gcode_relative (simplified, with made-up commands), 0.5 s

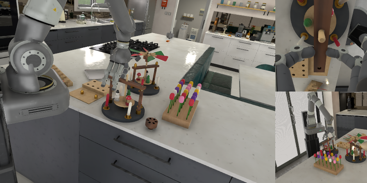R 476 115 170, -1 -3 -100, -88 -48 3, 22, tips 0 -26 157, 30 96 176, 0 20 159, -30 100 175. Base. Camera -23 -698 569, 56 71 -43, 82 -56 14

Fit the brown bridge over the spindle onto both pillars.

G91 G1 X0.0 Y0.5 Z-13.2 A0.0 B0.0 C0.0 S7.4
M100 (thumb) 0.0 -4.1 2.7
M100 (middle) 0.0 5.1 5.2
